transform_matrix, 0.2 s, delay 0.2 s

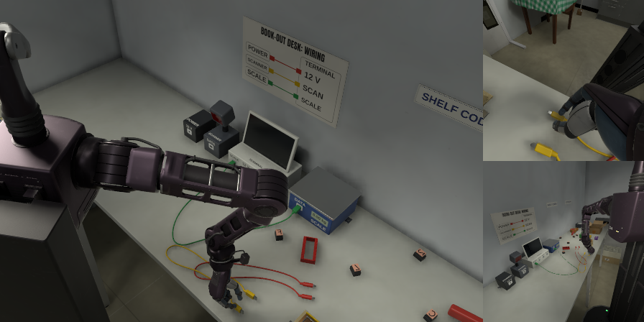R 82 -405 33, 6 -54 -84, -79 49 -37, 4, tips 13 27 104, 13 52 106, 5 36 62, -8 33 56, -18 32 50. Base. Camera -549 -509 1139, 73 11 -68, 16 -99 1
matrix: -0.615 -0.787 0.059 0.082 -0.681 0.492 -0.542 -0.405 0.397 -0.373 -0.838 0.033; gripper: 0.004; thumb: 0.013 0.027 0.104; index: 0.013 0.052 0.106; middle: 0.005 0.036 0.062; ring: -0.008 0.033 0.056; little: -0.018 0.032 0.050
base: 0.000 0.000 0.000

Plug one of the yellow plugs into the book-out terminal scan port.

matrix: -0.644 -0.755 0.128 0.072 -0.668 0.472 -0.575 -0.397 0.373 -0.456 -0.808 0.019; gripper: 0.005; index: 0.014 0.052 0.105; middle: 0.005 0.036 0.063; ring: -0.008 0.034 0.055; little: -0.018 0.033 0.049
